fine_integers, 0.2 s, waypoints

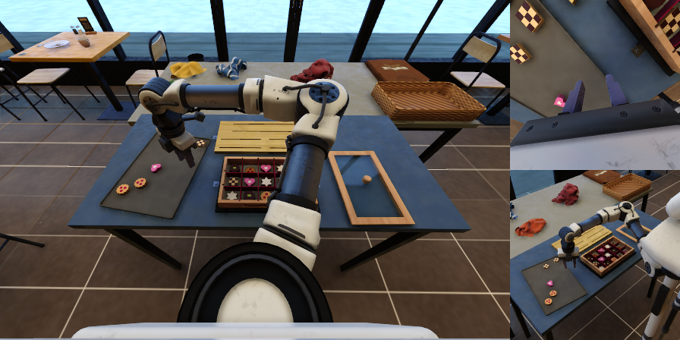R 643 226 61, -1 0 -100, -61 -79 0, 40. Base. Head 0 52. Camera 246 0 510, 62 0 -78, 0 -100 0
64335,22612,6060,-29724,10159,116,3997,0,0,0,2,9005

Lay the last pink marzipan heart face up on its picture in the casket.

65214,28563,5900,-29544,10708,46,3998,2,-1,2,-78,9002
